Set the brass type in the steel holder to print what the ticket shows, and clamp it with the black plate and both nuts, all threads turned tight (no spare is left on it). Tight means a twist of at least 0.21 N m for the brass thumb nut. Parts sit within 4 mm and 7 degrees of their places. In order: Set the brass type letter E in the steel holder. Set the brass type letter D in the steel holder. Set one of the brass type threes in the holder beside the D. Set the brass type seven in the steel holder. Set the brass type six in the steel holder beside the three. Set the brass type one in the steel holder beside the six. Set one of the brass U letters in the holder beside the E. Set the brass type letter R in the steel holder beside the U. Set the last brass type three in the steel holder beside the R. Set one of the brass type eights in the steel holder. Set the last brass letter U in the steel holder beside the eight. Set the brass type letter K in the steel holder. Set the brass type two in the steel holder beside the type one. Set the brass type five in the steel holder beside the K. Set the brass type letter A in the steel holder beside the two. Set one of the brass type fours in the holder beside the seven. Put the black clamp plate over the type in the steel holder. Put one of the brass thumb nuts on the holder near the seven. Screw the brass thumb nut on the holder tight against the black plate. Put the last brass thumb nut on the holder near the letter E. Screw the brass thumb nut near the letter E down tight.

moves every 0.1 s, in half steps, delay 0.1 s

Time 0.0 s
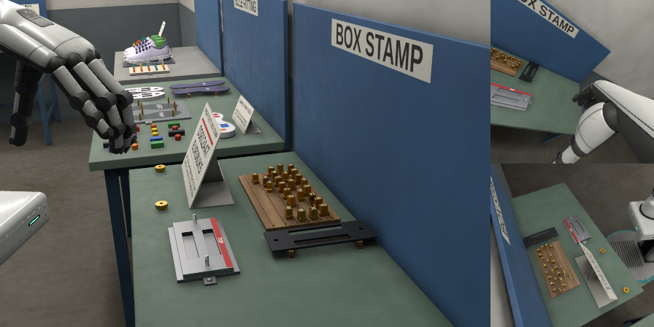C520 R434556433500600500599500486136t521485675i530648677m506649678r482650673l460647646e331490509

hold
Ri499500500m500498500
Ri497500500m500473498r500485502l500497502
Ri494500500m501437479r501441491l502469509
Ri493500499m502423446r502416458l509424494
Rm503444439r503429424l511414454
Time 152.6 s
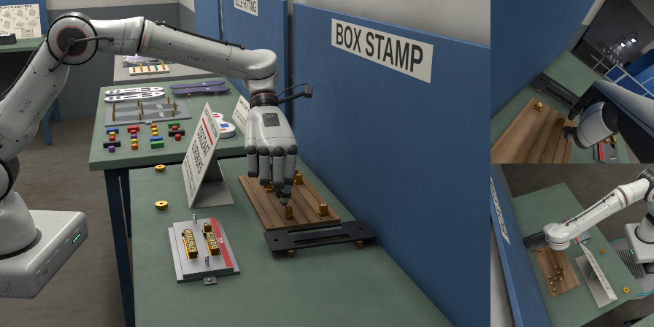C520 R513622526500600494514494401006t521547677i522586678m509562606r486557594l470555584e405535539

R508504492500500498500t500498500i499502500
R516510489500498498500
R514520488
R508524492
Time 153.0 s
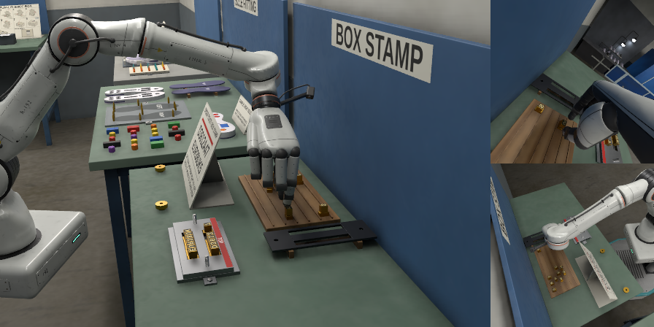C520 R515624524501600494514494401008t521545677i522587678m509562606r486557594l470555584e407537539

R504522496502500498500
R500514498t500503500i500497500
R496506498t500505500i501495500
Rt500505500i501495500
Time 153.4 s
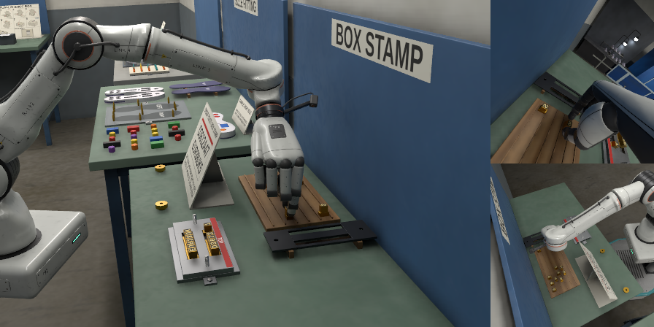C520 R517629523502600495515495401007t521546677i522586678m509562606r486557594l470555584e408538539

R498498500t500505500i501495500
Rt500501500i500498500
Rt500504498i500495498m500500497r500500498l500500499
R498496498m500499495r500500496l500500496
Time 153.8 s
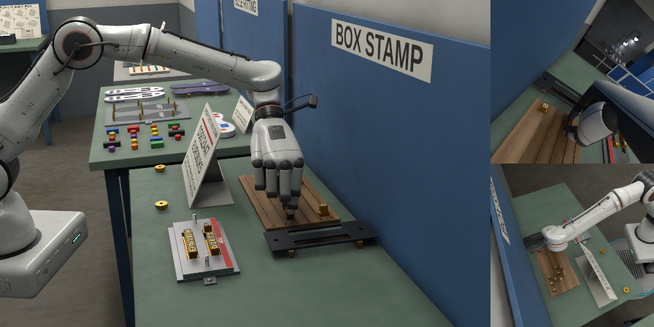C520 R517629524502600495515495401003t521549677i523583679m509562606r486557594l470555584e408538539

R498488498t501507498i501494498r500500496l501500496
R496476498m500500495r500500496l501501496
R492464498500494500500m500500495r500500496l501501496
R482458493500486502500r500500496
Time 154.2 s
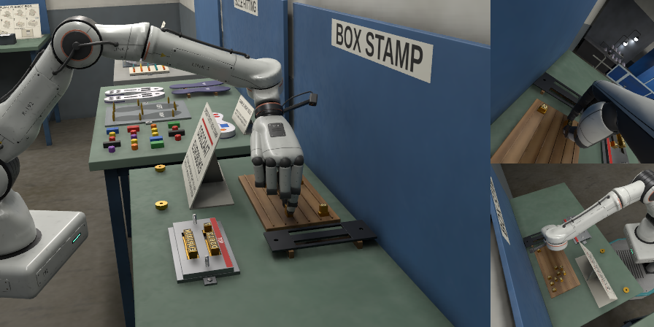C520 R516626523502600495515495401002t521549676i523582678m509562600r486557589l470556580e406536538

R462466487500470506500m500500496r500501497l500501497
R443480480502452508500
R429490476502440508500m500501497r500502498
R421494471504434510500
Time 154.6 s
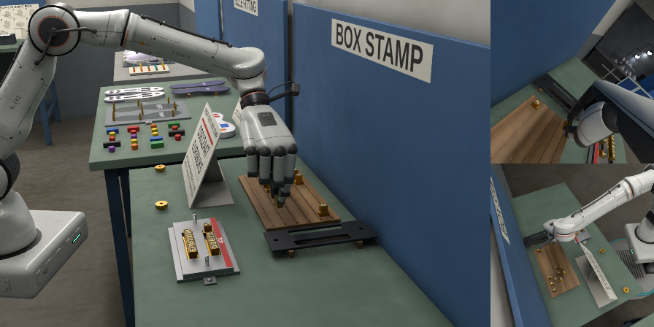C520 R507620520498600495542497409002t521549676i523582678m509562595r486558585l470557576e389525533

R421496473504434510500
R423496474506436508500
R427494476506442508500
R433494476506446508500
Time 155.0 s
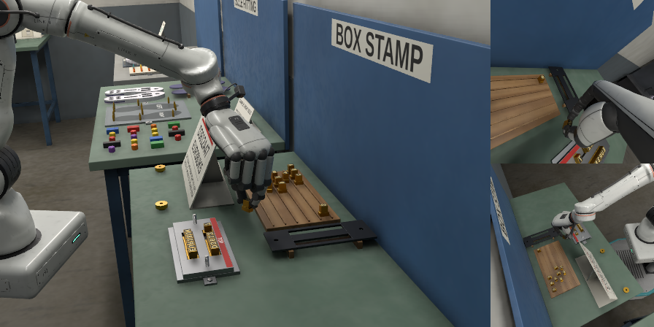C520 R490620515493600496580503440002t521549676i523582678m509563594r486559584l470557576e367517528

R441496478506450508500
R449496480508456508500
R453496482508460506500
R454498485506462506500
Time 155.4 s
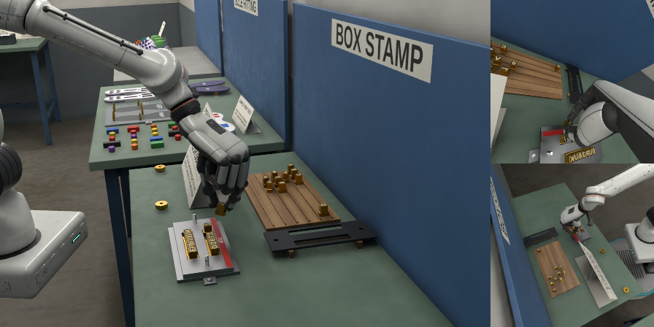C520 R478620511489599496596510473002t521549676i523582678m509563594r486559584l470557576e355516526

R452502484506462508500
R453504482508462508500
R454506485508462506500
R464506489508468504500
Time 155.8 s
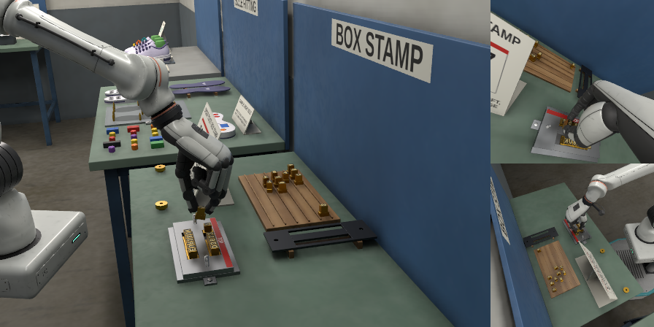C520 R468620507486599496599514502002t521549676i523582678m509563594r486559584l470557576e350516527

R470510491506474506500
R482506493504486504500
hold
hold
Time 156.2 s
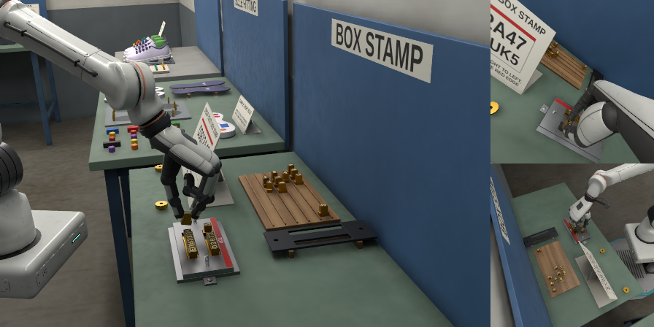C520 R463622506484599497597516518002t521549676i523582678m509563594r486559584l470557576e350516527

hold
hold
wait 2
R500500500
hold
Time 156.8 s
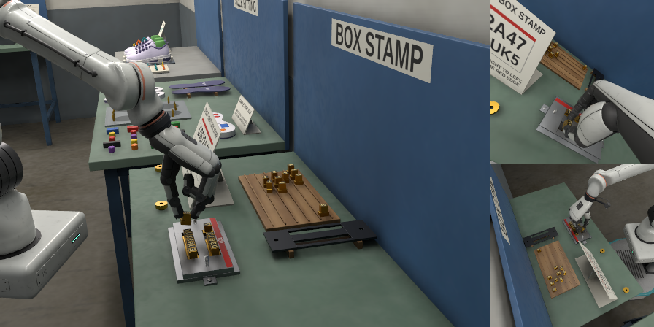C520 R463622506484599497597516518002t521549676i523582678m509563594r486559584l470557576e351516527

R498500500
hold
hold
R498506500500502500500
R498514500500504500500
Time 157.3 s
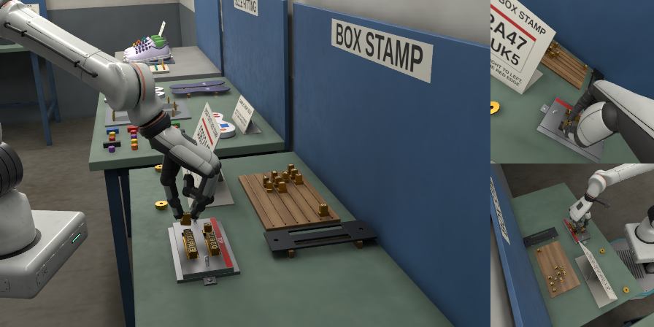C520 R463622506484599497597516518002t521549676i523582678m509563594r486559584l470557576e351516527

R498520500500504500500
R500520498
R500516500
R500510500
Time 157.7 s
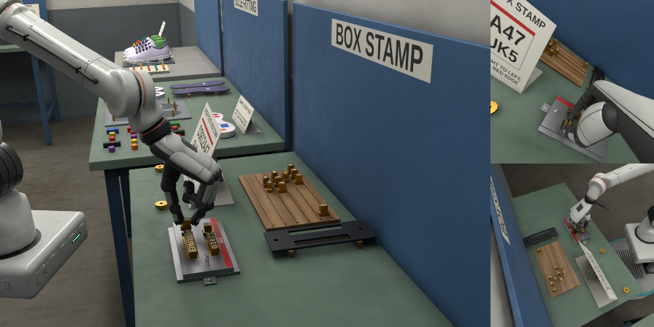C520 R463626506484599497597517516002t521549676i523582678m509563594r486559584l470557576e352516526

R500506500500500498500
R500502500500500494500
R496500500502500486500
R490498498505500476500
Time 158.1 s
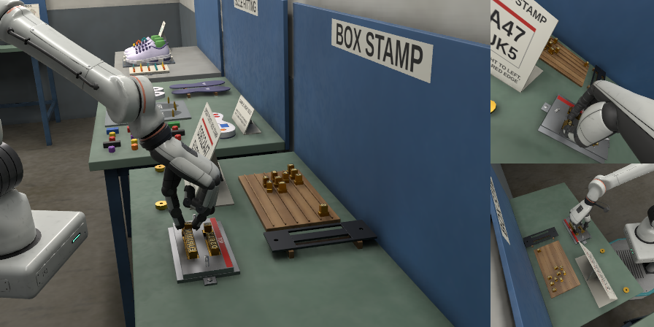C520 R463628506487599498598513516002t521549676i523582678m509563594r486559584l470557576e351516527

R486500498507500472500
R486502496507500474500
R490506496503500484500
R496506498
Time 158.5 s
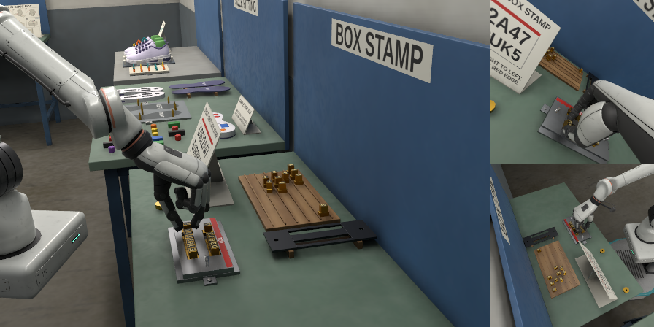C520 R462629506505600502599495516002t521549676i523582678m509563594r486559584l470557576e344516530

R500506500
R500506500
R498504500
R498504500
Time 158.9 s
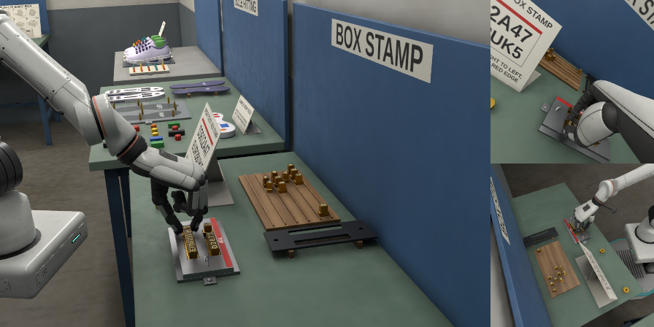C520 R462630506506600502599494516002t521549676i523582678m509563594r486559584l470557576e344516530

hold
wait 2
Rt500503499i500497499
Rt500499500i500499500
Ri500501500
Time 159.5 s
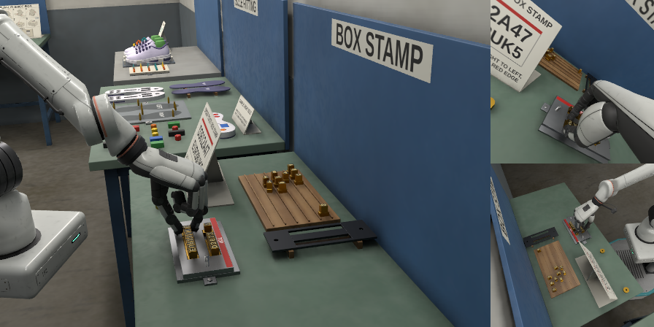C520 R461630506506600502599494516002t521550676i523583678m509563594r486559584l470557576e345516530

R500502500t500498500i500501500
R498492500t500497500i500502499
R500480502t500496500i500502499
R510466508
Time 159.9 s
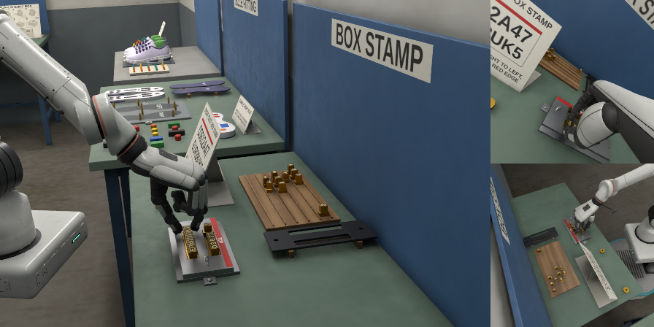C520 R461628506506600502599494516006t521547676i523585678m509563594r486559584l470557576e343516530

R523462519502500500500t500501500m500500503r500499503l500499502
R545470537502498500500i499500501l500500504
R566480556502496500500m500500503l500500504
R580486567m500500503r500500503l500500504
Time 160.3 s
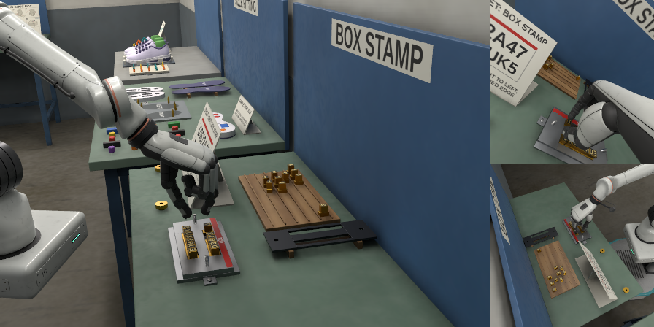C520 R469622512506600502598494517006t521547676i522587678m509563597r486558587l469557579e344516529

R584488571502496500500m500500503
R586490573m500500503r499500503l500500502
R586490573504498498500t500499500m500500503r499500503l500500502
R584490575504496496500m500500503
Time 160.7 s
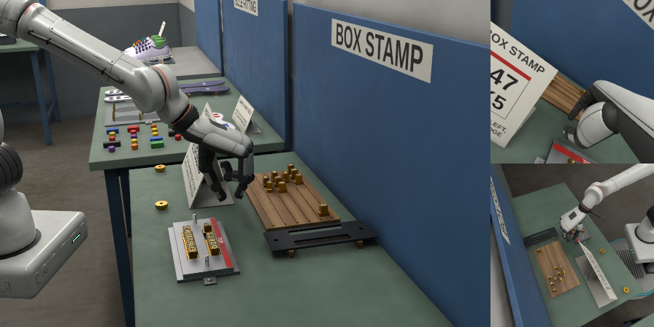C520 R489620529504600504598496519005t521547676i522586679m509563601r486558591l469557582e361516526

R580490577504496496500m500500503r500500503l501499501
R569496582506498498500m500500503r500499502l501499501
R559500590508500498500
R549502596508500498500m499499502
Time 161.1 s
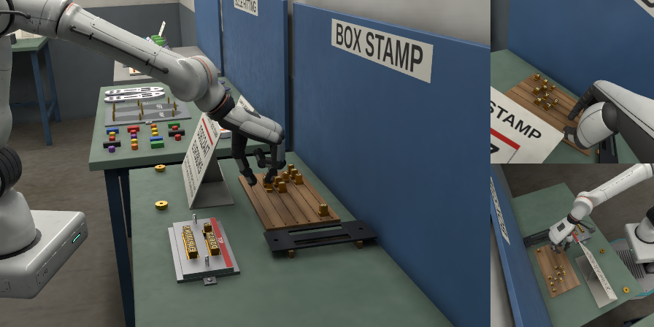C520 R505619547503600507598496521006t521547676i522586679m509563604r486557593l469556584e376519528

R543502601506500498500
R541504603504500498500
R539504603504500498500
R539506599504500498500
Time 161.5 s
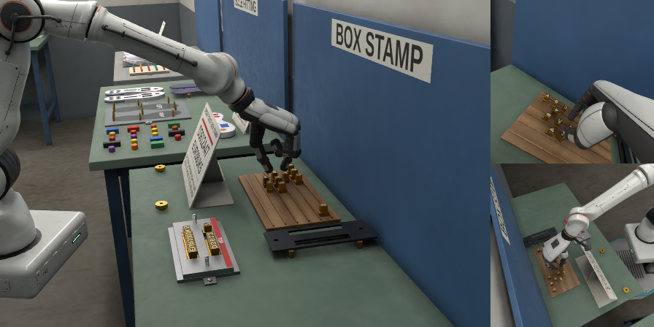C520 R514620569502600509598496521006t521547676i522585679m508562605r486557593l470556584e386523533

R537510591504500498500
R530508571
R517504543
R505500518504500496500
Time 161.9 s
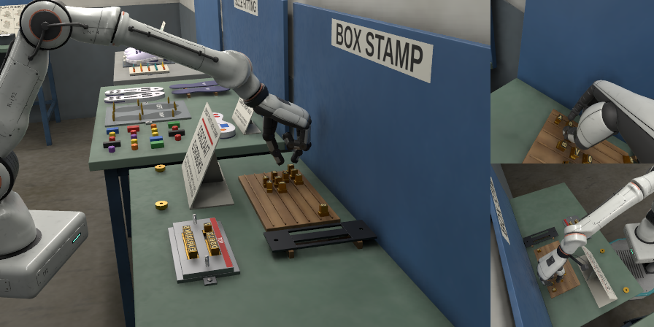C520 R521622585502599510598496521006t521547676i522585679m508562605r486557593l470556584e394528539

hold
hold
R500498498
hold
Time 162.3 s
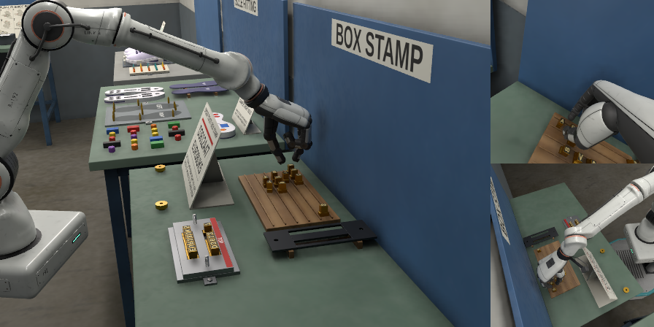C520 R521622586503599512598494521006t521547676i522585679m508562605r486557593l470556584e394528539

hold
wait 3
R496496498
hold
R498496498
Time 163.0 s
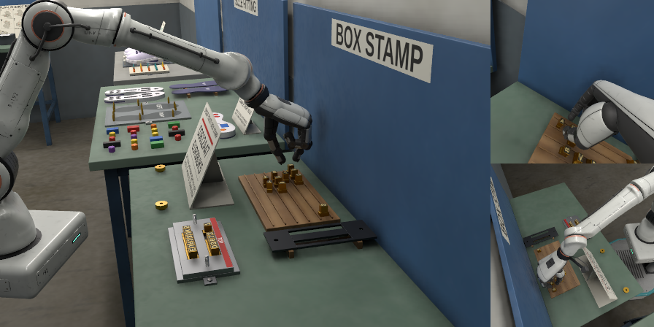C520 R521622586503599512598494521006t521547676i522585679m508562605r486557593l470556584e394528539

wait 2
R502502508t500498501i500503500
R505510518
R505520520
R504524514
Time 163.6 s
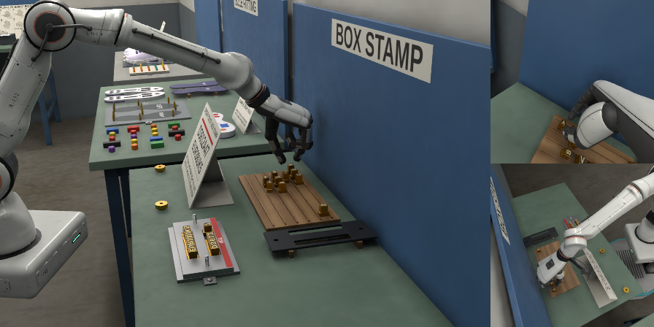C520 R522624588503599512598495521008t521545677i522587678m508562606r486557593l470556584e396529541

R500520506
R498514500
R498506498
hold
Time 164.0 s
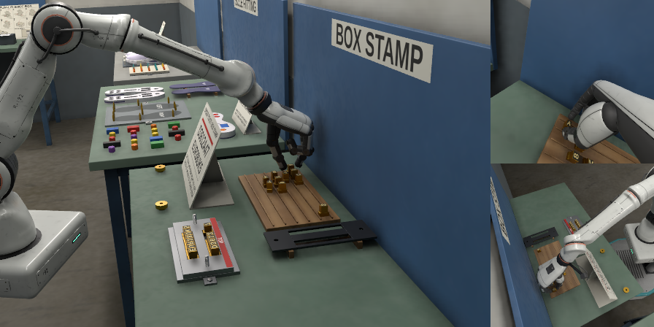C520 R523628589503599512598494521009t521545677i522587678m508562606r486557593l470556584e397530541

hold
Rt500505500i500496500
Rt500507500i500494500
Rt500507500i500494500
